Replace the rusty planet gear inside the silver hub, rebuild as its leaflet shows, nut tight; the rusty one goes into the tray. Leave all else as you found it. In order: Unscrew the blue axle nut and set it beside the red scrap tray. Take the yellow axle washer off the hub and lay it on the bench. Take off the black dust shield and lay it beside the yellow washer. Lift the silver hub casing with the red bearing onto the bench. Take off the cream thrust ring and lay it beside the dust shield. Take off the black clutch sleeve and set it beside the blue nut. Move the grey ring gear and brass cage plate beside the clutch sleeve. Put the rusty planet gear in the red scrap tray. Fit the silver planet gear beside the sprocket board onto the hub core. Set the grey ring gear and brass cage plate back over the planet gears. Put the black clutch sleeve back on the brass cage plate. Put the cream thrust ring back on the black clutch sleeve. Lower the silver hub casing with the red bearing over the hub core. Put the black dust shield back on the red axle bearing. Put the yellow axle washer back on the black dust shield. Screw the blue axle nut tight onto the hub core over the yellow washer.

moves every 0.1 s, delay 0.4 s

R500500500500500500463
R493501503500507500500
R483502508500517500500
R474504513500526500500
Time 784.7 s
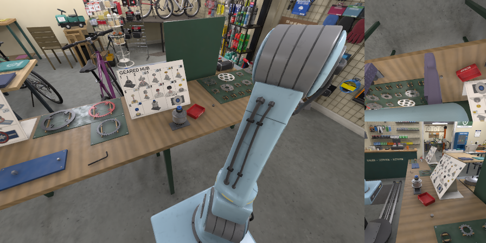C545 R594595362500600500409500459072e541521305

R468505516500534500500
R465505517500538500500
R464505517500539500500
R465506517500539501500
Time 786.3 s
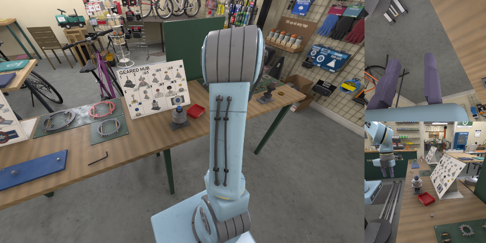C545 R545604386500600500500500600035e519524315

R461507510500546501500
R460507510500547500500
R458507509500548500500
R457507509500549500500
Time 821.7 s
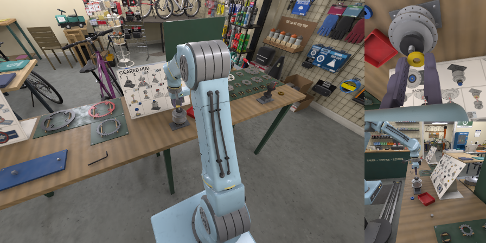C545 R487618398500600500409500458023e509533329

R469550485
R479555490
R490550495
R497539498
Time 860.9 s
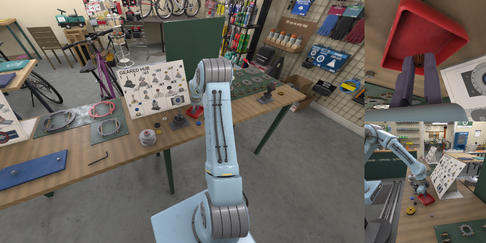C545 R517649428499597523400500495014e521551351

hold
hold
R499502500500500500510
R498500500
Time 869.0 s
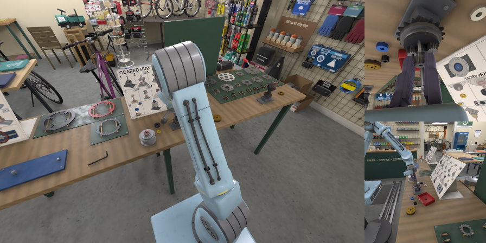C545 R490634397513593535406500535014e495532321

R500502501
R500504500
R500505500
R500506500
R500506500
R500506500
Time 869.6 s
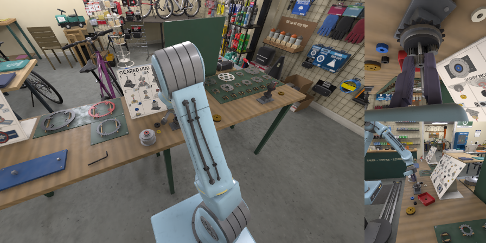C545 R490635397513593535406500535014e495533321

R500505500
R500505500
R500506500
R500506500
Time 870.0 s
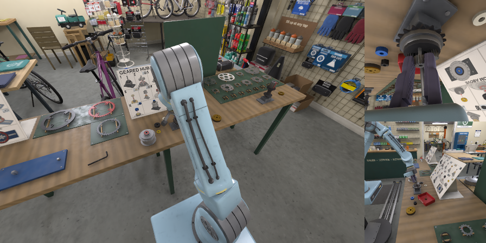C545 R490637397513593535406500535014e494534322

hold
hold
hold
R499500500500500500510
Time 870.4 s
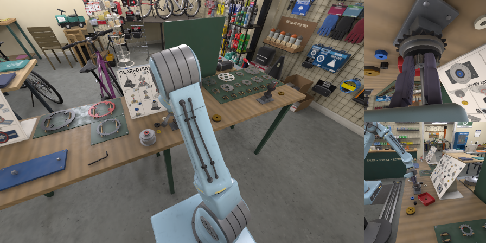C545 R490640398513593535406500535014e493535324

R498498500500500500506
R498491500
R499482500
R501469498
R504459495499499500500
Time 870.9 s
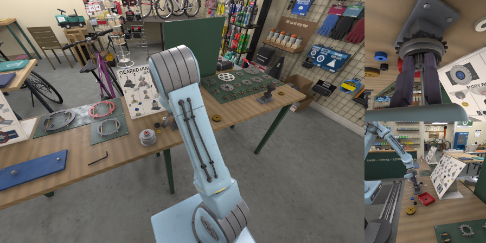C545 R490641398513593535406500535015e492535324

R511466487499498501500
R518483480498495501500
R529498480495491501500
R539508486494487502500
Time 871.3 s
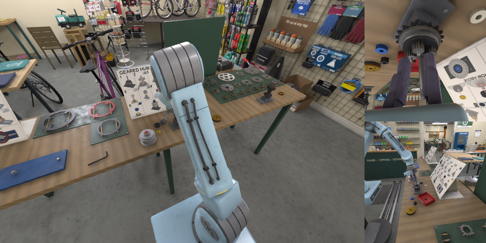C545 R489633397513593535406500535021e495532320

R541513498493485502500
R537513509493485501500
R536514516492484501500
R541515522491482500500
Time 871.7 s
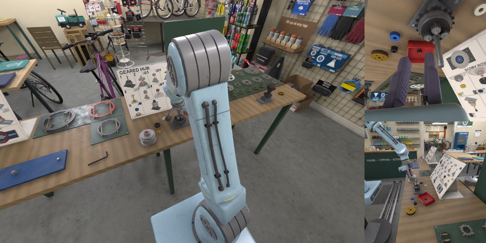C545 R497624390509594532404500527021e506525312

R544516526491481500500
R545518527491480499500
R545517525491480498500
R542516524492481498500
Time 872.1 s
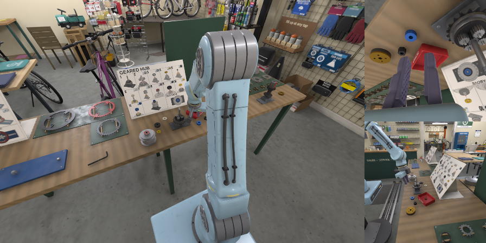C545 R514629392501597523400500504021e519526320

R536516520493484498500
R524518513496490498500
R513517507498495499500
R505509502
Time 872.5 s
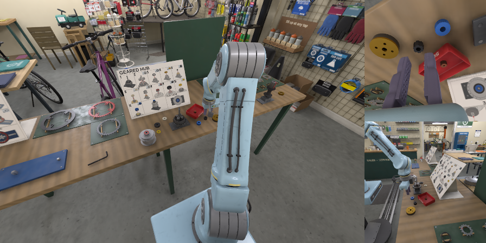C545 R534637404498600508403500475021e533536336

R501503500
hold
hold
R500503500500500500540
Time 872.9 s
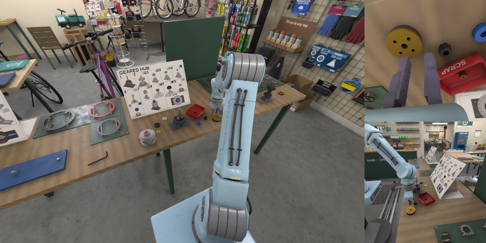C545 R545644410500600500409500459021e540545345

R500505500500499500540
R500507500500500500540
R500507500500500500536
R500507500
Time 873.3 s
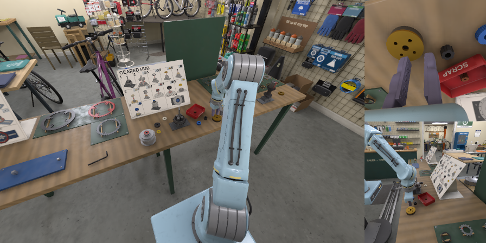C545 R546645410500600500409500459021e540545346

R500506500
R500506500
R500508500
R500511500
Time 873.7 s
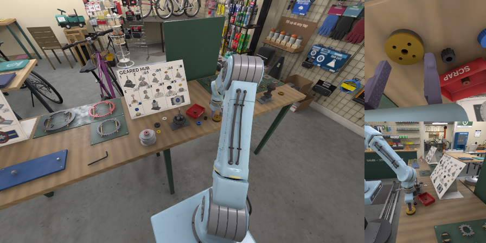C545 R546648410500600500409500458057e540547347

R500512500
R500507500
hold
hold
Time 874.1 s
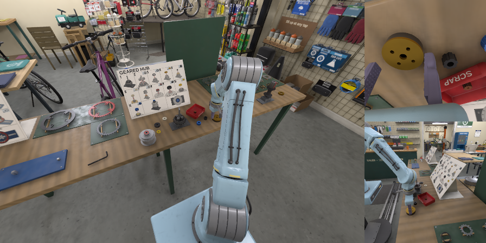C545 R546651410500600500409500458066e540548348

R502500501500500500460
R503500501500500500460
R502500501500500500460
R500500501500500499460
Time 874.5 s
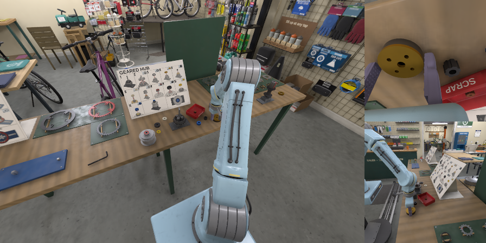C545 R546654410500600500409500458066e541550350

R500500500500500499490
R500500500500500500490
R500500500500500500490
R500500500500500500500
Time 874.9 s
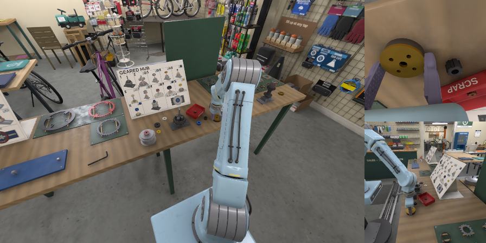C545 R546654411500600500409500458058e541550350

hold
hold
R498486500
R494471499500501500500
R482459497500504500500
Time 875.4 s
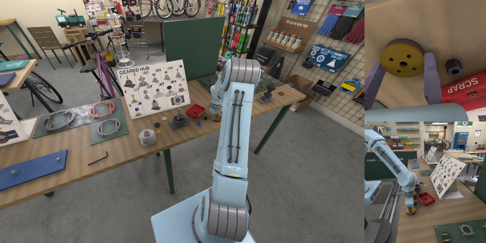C545 R546654411500600500409500458057e541550350

R467456495500507500500
R454461494500509500500
R447468492500510500500
R444473492499511500500
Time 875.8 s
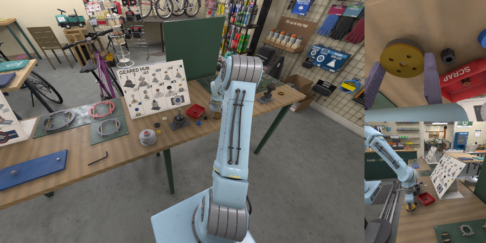C545 R544646410500600500408500460057e540547347

R442473491499511500500
R444474492500511500500
R444473492500511500500
R447476492500511500500
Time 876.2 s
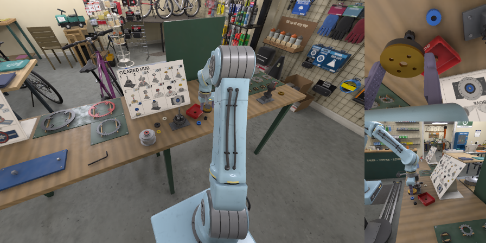C545 R524630407500600500404500474057e528538338

R453482493500510500500
R467499495500507500500
R481515497500503500500
R492520499
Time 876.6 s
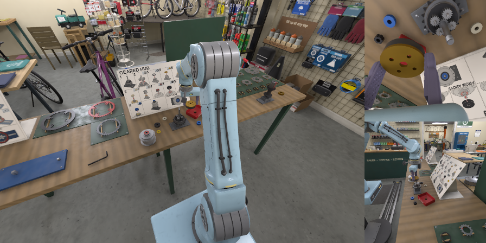C545 R496617403500600500400500493057e513533331

R498516500500501500500
R500511500
R500508500
R500504500
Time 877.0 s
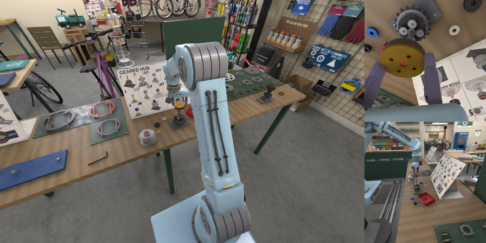C545 R486620401500600500400500499057e509534331

hold
hold
hold
R500504498500492500500
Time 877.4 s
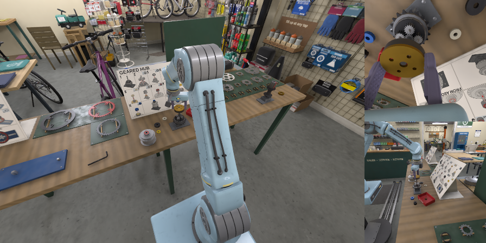C545 R486624401500600500400500500057e508536333

R501508496500484500500
R501507495500482500500
R501505495500482500500
R501510496500484500500
R501517497500487500500
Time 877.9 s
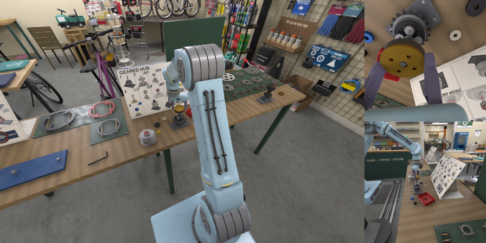C545 R486625401500600500400500496057e508536333

R500519497500490500500
R501515498500494500500
R501508499500497499500
hold
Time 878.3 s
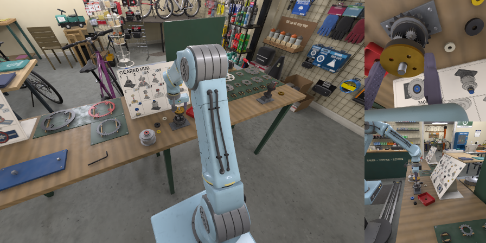C545 R486629399500600500405500469057e510536334

hold
hold
hold
R500501500
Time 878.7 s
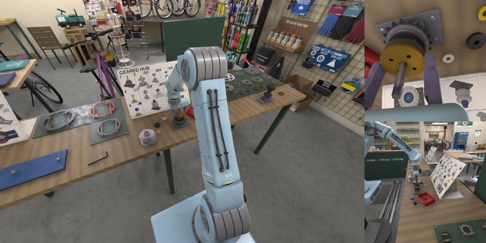C545 R487635398500600500409500459057e510538336

R500504500
R500506500
R500505500
R500505500
R500505500
